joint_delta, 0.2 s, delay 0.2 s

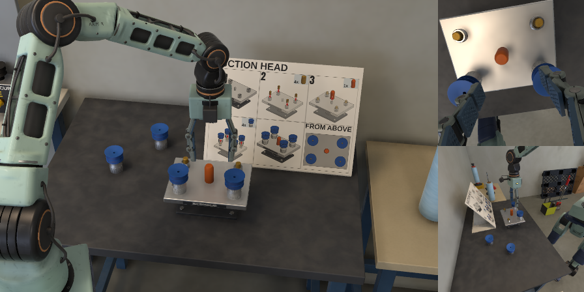R joints 20 42 -50 95 35 60 117, 334 -422 1011, -1 -1 -100, -28 -96 1, 79. Torso joints 411. Base. Camera -705 -160 1930, 74 -20 -64, -26 -97 0

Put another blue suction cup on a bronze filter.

R467453613522416453174503
